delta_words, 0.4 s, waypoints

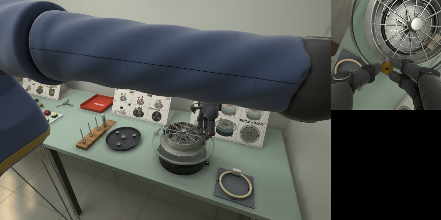R 185 537 668, -1 100 0, -13 0 99, 14, tips 0 -20 177, 15 17 177, -15 17 178. Base. Camera 725, 0 53 85, 100 0 0

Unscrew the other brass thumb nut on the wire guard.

R right 1 down 1 away 2 ccw 45 close 14t500511496i500493497m500493497 B500500500
